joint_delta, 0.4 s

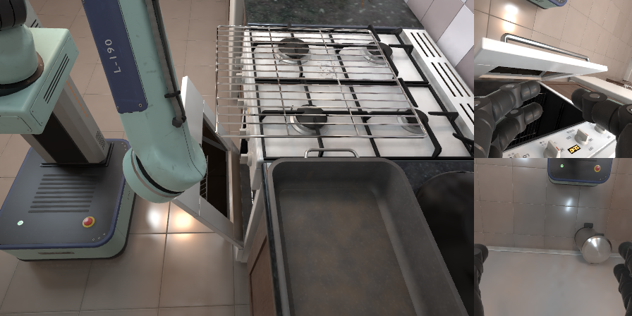R joints -20 12 -1 98 -46 92 -93, 501 -186 1158, 0 0 -100, 0 100 0, 152, tips 0 -92 177, 15 90 178, -15 90 178. L joints 54 30 11 105 -70 89 -20, 242 591 865, -63 -5 -77, -73 -30 62, 36, tips 0 34 177, 15 -25 178, -15 -25 178. Torso joints 495. Camera 613 672 1379, -56 7 -82, 4 100 5

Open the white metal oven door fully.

R503498498502498501495500 L484613470460401498422485t500491500i500502500m500502500
